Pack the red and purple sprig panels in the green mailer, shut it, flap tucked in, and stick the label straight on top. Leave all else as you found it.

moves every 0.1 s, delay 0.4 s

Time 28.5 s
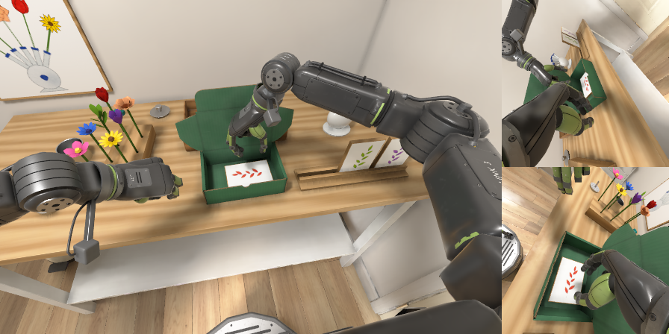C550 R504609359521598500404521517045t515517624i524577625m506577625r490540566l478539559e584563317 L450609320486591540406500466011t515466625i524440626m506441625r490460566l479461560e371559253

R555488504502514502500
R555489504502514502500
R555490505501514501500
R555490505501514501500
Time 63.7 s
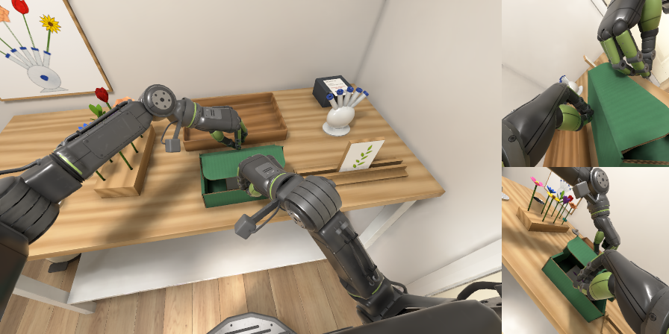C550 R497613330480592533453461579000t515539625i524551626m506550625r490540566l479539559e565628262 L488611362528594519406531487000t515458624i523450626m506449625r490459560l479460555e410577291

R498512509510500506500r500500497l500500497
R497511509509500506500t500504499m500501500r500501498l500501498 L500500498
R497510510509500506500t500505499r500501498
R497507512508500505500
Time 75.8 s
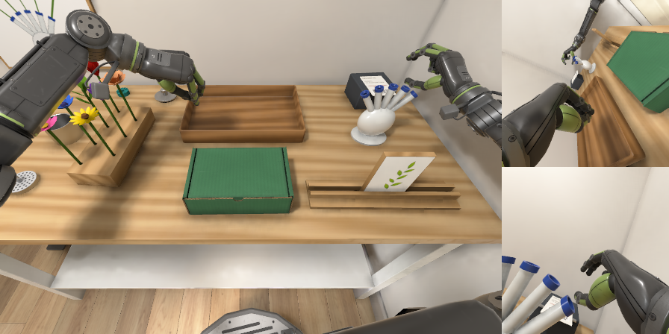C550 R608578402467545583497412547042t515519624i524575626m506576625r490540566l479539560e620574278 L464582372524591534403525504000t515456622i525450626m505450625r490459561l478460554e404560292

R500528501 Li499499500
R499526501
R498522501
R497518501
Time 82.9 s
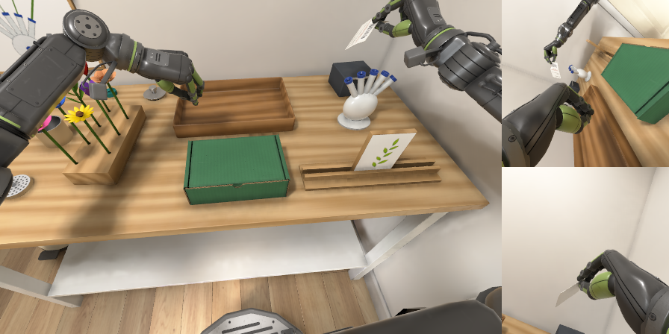C550 R574548401467545583497411546000t515541624i524551625m506553624r490542557l478541551e620565288 L463582371525591534403525504000t514456622i524450626m505449625r490459561l478460554e403560292

Lt500500499m499500500 B475534460
B481524470
B489514483
Rt502505498i498494498m500499500r500501500
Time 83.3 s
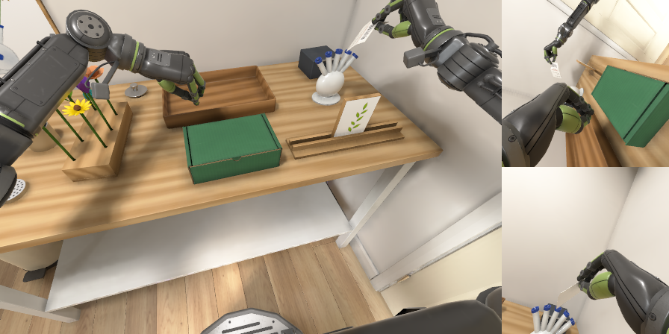C550 R575549402467545583497411546000t515541624i524551625m506553624r490542557l478541551e620566284 L464582372525591534403525504000t514456622i524450625m505449625r490459561l478460554e405560293

Lm501501500
hold
hold
Lt500499500
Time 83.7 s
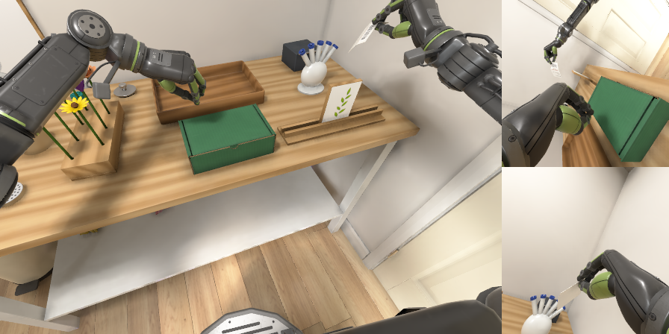C550 R575548402467545583497411546000t515541624i523551625m506553625r490542557l478541551e620566284 L464582373525591534403525504000t514457621i523450625m504449625r490459561l478460554e405560293

hold
Lm500501499
hold
hold
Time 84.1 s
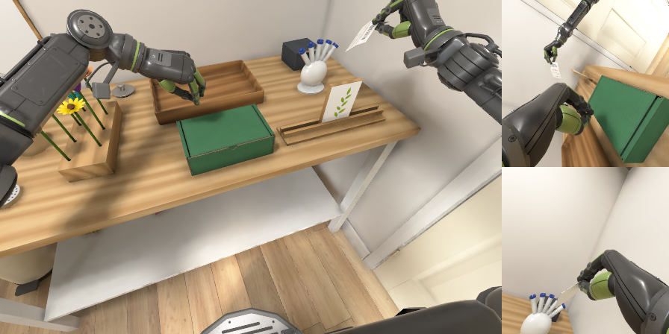C550 R574549402467545583497412547000t514541623i523550625m506554625r490542557l478541551e620566283 L464582372524591534403524504000t514457621i523450625m505449626r490459561l478460554e404560292

hold
R488501494500501502500 L496499500500497500500
R477505489499502505500 L492499501500494500500
R465510484498502508500 L488499502500490500500
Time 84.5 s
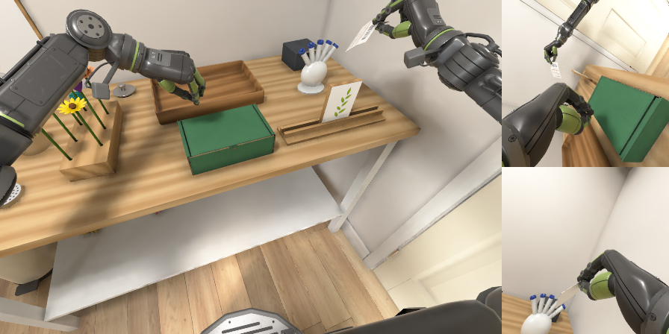C550 R575549402467545583497412547000t514541623i523550625m506554625r490542557l478541551e620566283 L464582372524591534403525504000t514457621i523450625m505449625r490459561l478460554e404560292

R456511480498503509500 L485499504501487500500
R452511478498503510500 L484499505501486500500
R452509478499503510500t503506499i499495498m500497499r500501499e477536510 L484499506500487500500
R452509478499503510500t503505499i499496498m500498499e473535511 L488499504500489500500
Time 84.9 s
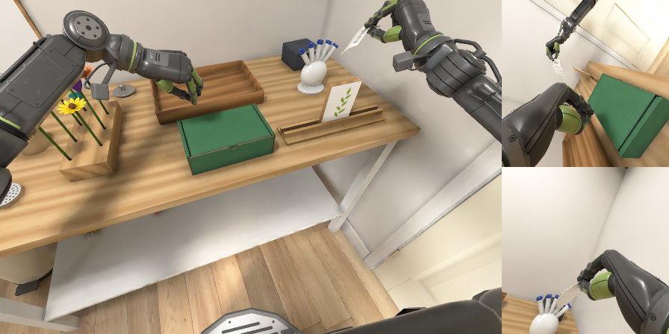C550 R566552398465544583504412548000t514541623i523550625m506554625r490542557l478541551e618573283 L461582373521591536403524496000t514457621i523450625m505449625r490459561l478460554e402560290

R451510478498503509500e467535513 L492499502500492500500
R450509478498503509500i499495498e461535513 L496499500
R451509478498503509500e457535512
R451510477498503510500e453534509 L499499499
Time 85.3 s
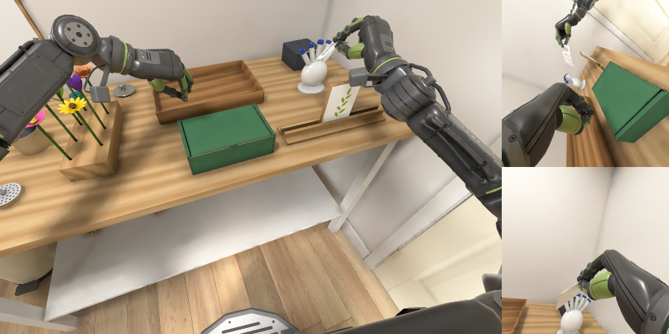C550 R543557388462540584522416550000t515541624i523550625m506553625r490543556l478541551e608588287 L454582376513591540406524476000t514457621i523450625m505449625r490459561l478460554e397560287

R451510477498503510500e449532506
R451510478498503510500e446529502
R452513479498503511500e445527497
R453516480498503512500e444525491
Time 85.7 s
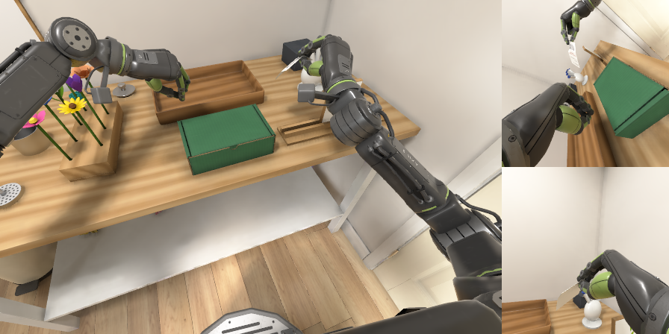C550 R522562379461537584536422551000t515541624i524550625m506553625r490543556l478541551e590604292 L454582376512591540406524474000t514457621i523450625m505449625r490459561l478460554e397560287

R454518481498504513500e447521487
R458522483497504514500e460511492
R465526486497504515500e475503498
R479524492498504513500e485502498
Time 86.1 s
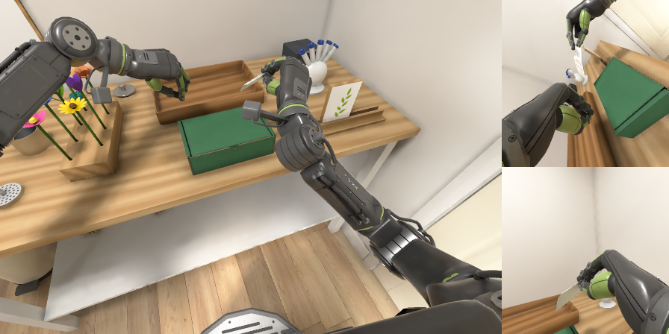C550 R504568371459534585549430551000t515541624i524550625m506553625r490543556l478541551e566616290 L454582376513591540406524474000t514457621i523450625m505449625r490459561l478460554e397560287

R491518497498503509500e490504495
R497510499
R500502499500500501500
hold
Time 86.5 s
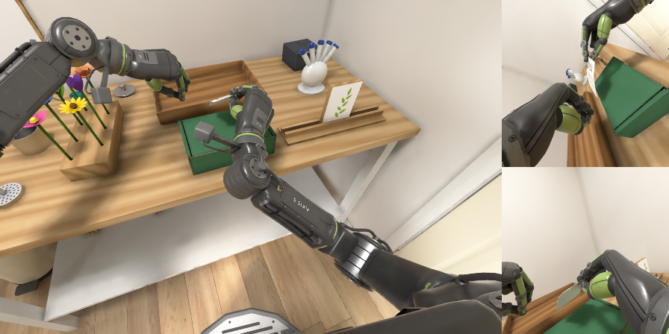C550 R488579366458528587567445550000t515541624i524550625m506553625r490543556l478541551e553619288 L454583376513591540406524475000t514457621i523450625m505449625r490459561l478460554e397560287

hold
R501499500
hold
R502499500
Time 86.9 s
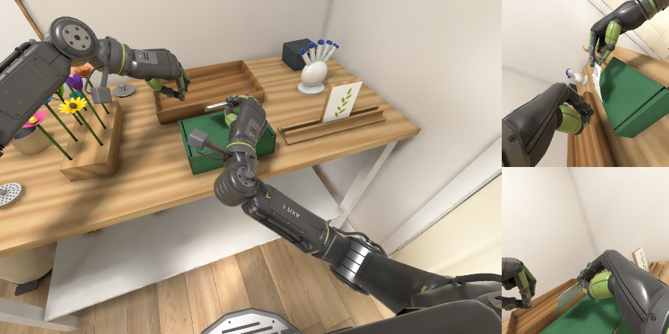C550 R488581366458527587568447550000t515541624i524550625m506553625r490543556l478541551e552620287 L454582376513591540406524475000t514457621i523450625m505449625r490459561l478460554e397560287

R502499500 L502499500
R502500500
L501499499
hold
hold
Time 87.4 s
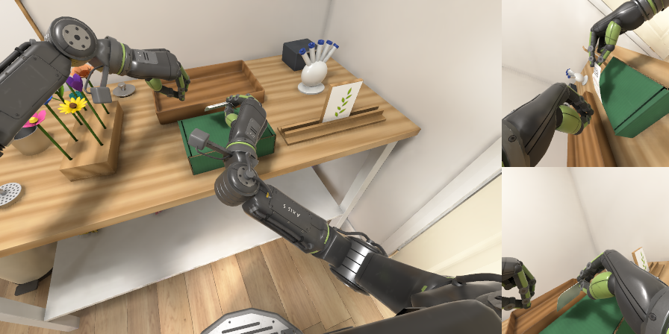C550 R488581366458527587568447550000t515541624i524550625m506553625r490543556l478541551e552620287 L454582376513591540406524475000t514457621i523450625m505449625r490459561l478460554e397560287

R500501499500501501500
R500504499
R500507498500502500500
R500509498500502500500 L503499500
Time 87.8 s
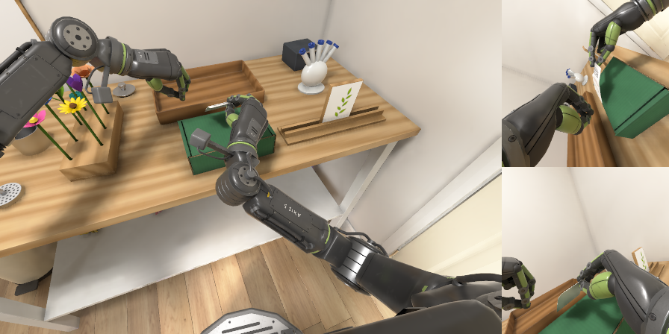C550 R488581366458527587568447550000t515541624i524550625m506553625r490543556l478541551e553620287 L454582376513591540406524475000t514457621i523450625m505449625r490459561l478460554e397560287

R499511498 L517504504
R500512499 L531510507
R502513497 L536514508
R504512494 L532514508e519504510
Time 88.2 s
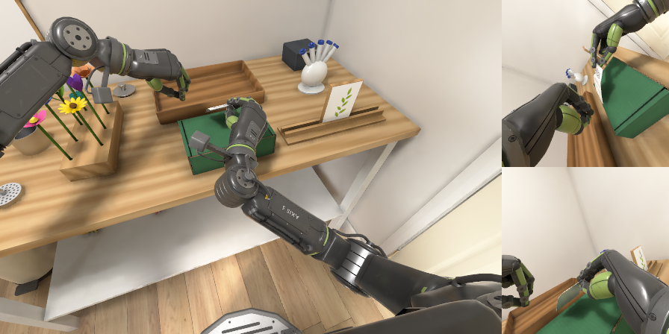C550 R488584366460527588570447548000t515541624i524550625m506553625r490543556l478541551e552621285 L454583376513591540406524475000t514457621i523450625m505449625r490459561l478460554e397560287

R504512493 L527513506e516502508
R503513493 L523513504
R502514494 L518514503
R501513496e505501496 L514515501
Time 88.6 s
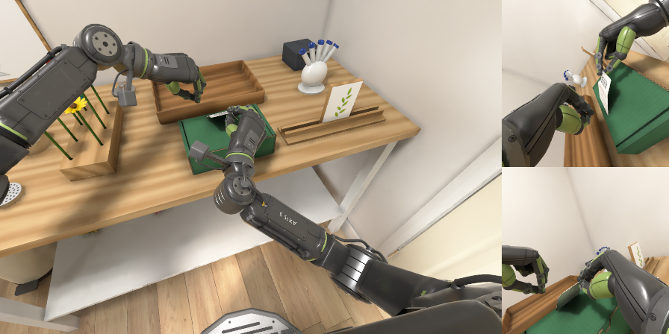C550 R488589365460527588570447548000t515541624i524550625m506553625r490543556l478541551e553622282 L466587380513591539406524475000t514457621i523450625m505449625r490459561l478460554e405562292

R501510497e504500498 L510515500
R501507498e502500499 L506515499
L503512499
R500501499m500496498 L501509499
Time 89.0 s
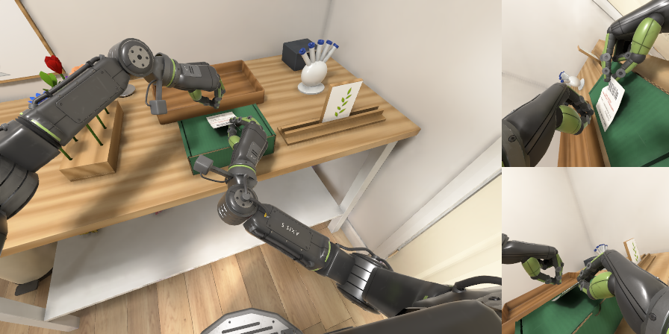C550 R489595363460527588570447548000t515541624i524550625m506553625r490543556l478541551e556624279 L475594382513591539406524475000t514457621i523450625m505449625r490459561l478460554e411564295

L500506499
L500505499
hold
Li500501500
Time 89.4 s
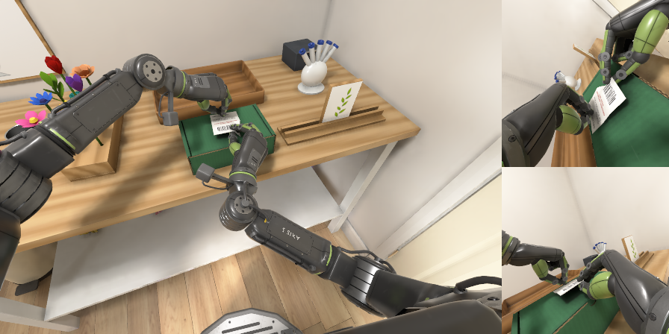C550 R489598362460527588570447548000t515541624i524550625m506555625r490543556l478541551e557624278 L477600382513591540406524474000t514457621i523450625m505449625r490459561l478460554e412567295

hold
hold
hold
hold
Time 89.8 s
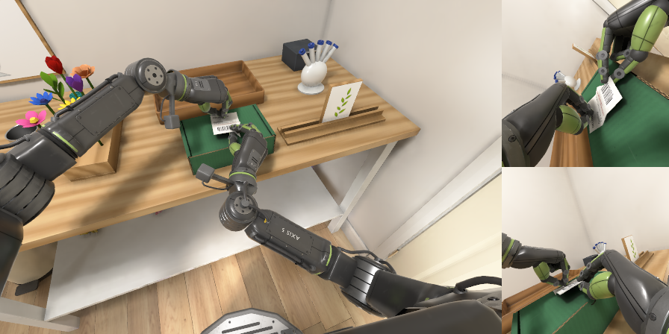C550 R489598363460527588570447548000t515541624i524550625m506554625r490543556l478541551e556624279 L477601382513591540407525475000t514457621i523451625m505449625r490459561l478460554e412568295

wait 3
R502499500500498500500
R503500501500496500500
R504500502500496500500
R505499502500496500500t503507498
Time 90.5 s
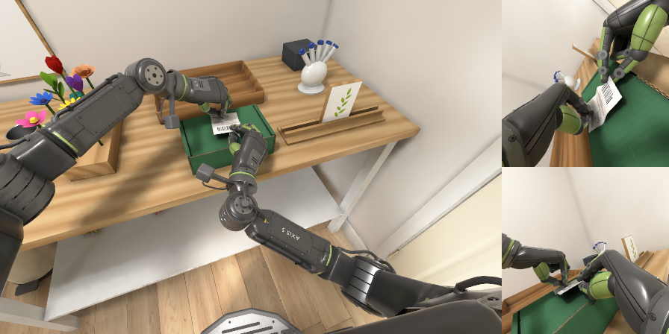C550 R489598363460527588570447548000t515541624i524550625m506554625r490543556l478541551e556624279 L477601382513591540407525474000t514457621i523451625m505449625r490459561l478460554e412568295

R505499502500496500500i499497499m500498499
R504500502500496500500t503508497i499496498
R503500501500496500500t503506498
R503500501500496500500
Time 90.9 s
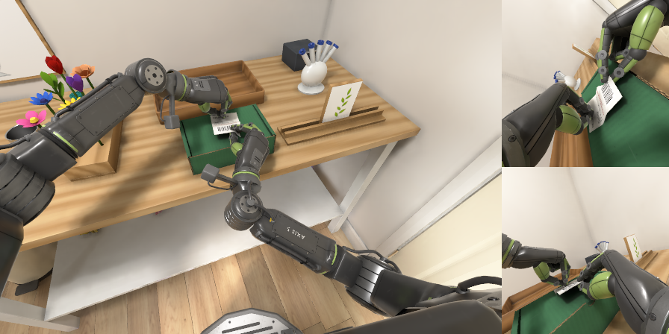C550 R490598363456527585567447552000t515540624i523549625m506553625r490543556l478541551e561623279 L477601382513591540407525474000t514457621i523451625m505449625r490459561l478460554e412568295

hold
R500499499t502507498 L500499499500500500500
R499499499i498497499
hold
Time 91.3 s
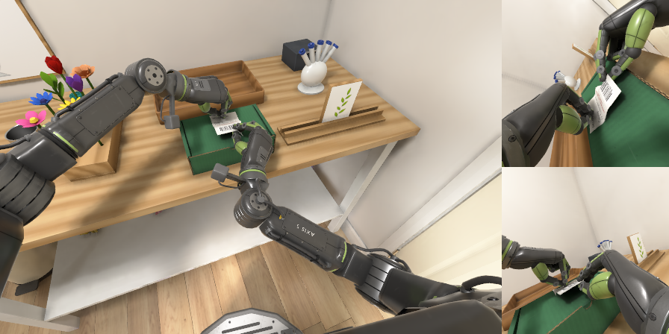C550 R491598364450527583564447556000t516540624i524550625m507553625r490543556l478541551e565623279 L477601382513591540407525474000t514457621i523451625m505449625r490459561l478460554e412568295

L500499499
hold
Lt500499500m500502499
hold
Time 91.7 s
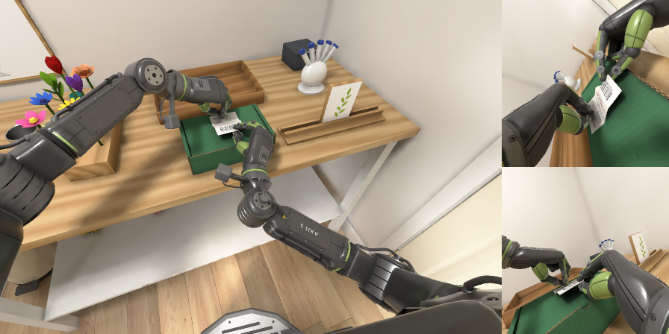C550 R491598364450527582563447556000t515541624i523550625m507553625r490543556l478541551e565622279 L477601382513591540407525474000t514457621i524451625m505449625r490459561l478460554e412568294

L500500499
L500502499
hold
L500503499
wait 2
R501499500t502504499i500497499m500498499 L500505499
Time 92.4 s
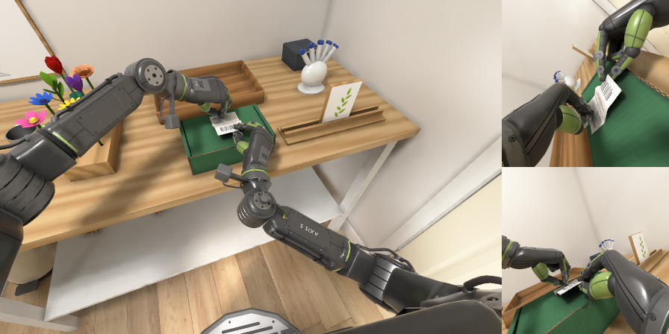C550 R491598364450527582563447556000t515541624i523550625m507553625r490543556l478541551e565622279 L477601382513591540407525475000t514458622i523451625m505450625r490459561l478460554e412568295

R501498500t501501500i500499500m500499500 L500507499
R502498500t500499500i500501500m500501500
R503497500t500497500i500504500m500504500
R503497500t500495500i501507500m500506500r500500501
R503497500t500492499i500510500m500506500r500500503l500499504
Rt500493499r500498506l500499503
R501498498t500494499i500504500r500499503l501498506
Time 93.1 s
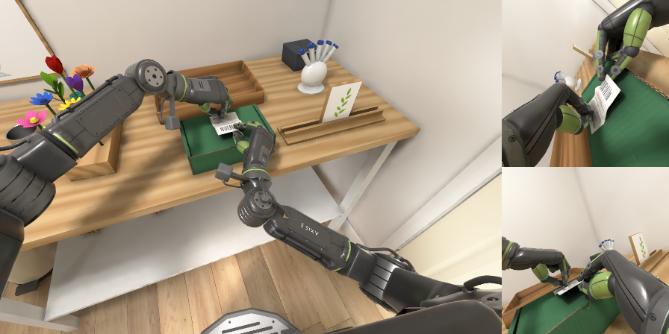C550 R492598364449527582563447557000t515538624i523552625m507555625r490543556l478541551e566622280 L478601382514590540407526475000t514458622i523451625m505450625r490459561l478460554e412569295

Rt501496500r500497504
R500498496r500499505l501499504
Rt502505500i500498500m500498500r500499503
R500498496t502510499i499496499m499497499r500501499l500501498
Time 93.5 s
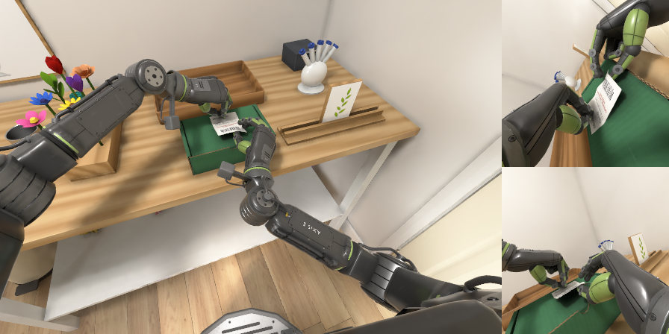C550 R493598364450527582563447556014t514532623i523561625m507560625r490542561l478540554e566622280 L478601382514590540407526475000t514458622i523452625m505450625r490459561l478460554e412569295

Rt502511498i499495499m499496499r500500497l501500497
R501498497i499497499r500500497l501500497
R502498497t501503499i500499500m500499500r500500497l501500498
R502498497t500501500r500500497l500500498
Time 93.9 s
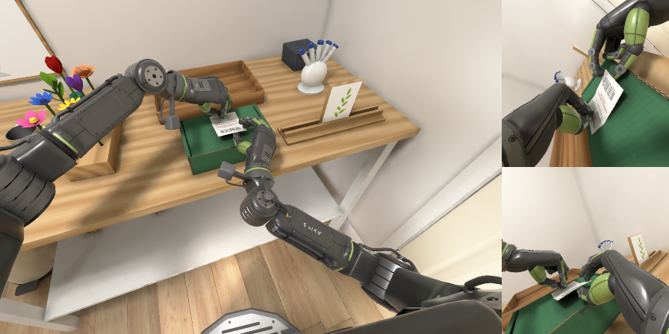C550 R493597364450527582563447556013t514532624i524560625m507560625r490540565l479539559e566622279 L478601382514590540407526475000t514458622i523452625m505450625r490459561l478460554e412568294

R502497496t501500500r500501498l500501498 L499507500
R502497495i501501500
R502497494t501499500i501503501m500503501r500501501l500501501
R502498496r500500502l500500502
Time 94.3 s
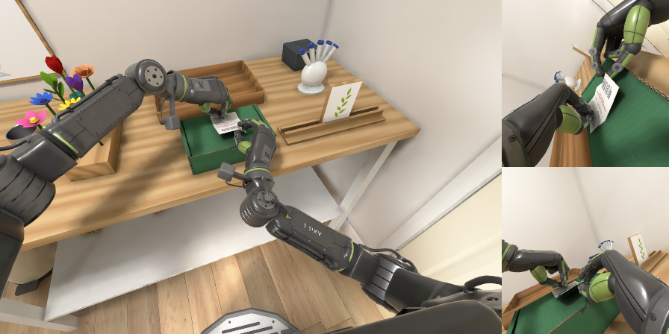C550 R493597363450527582563447556005t515537623i523557624m506557624r490540560l479539555e567622279 L478601382514590540407526475000t514458622i523451625m505450625r490459561l478460554e412569294

R501498498t500497501i500503501m500503501r500500503 Lm500501500
Rl500499502
Ri500501500r500500502
Lm500501499
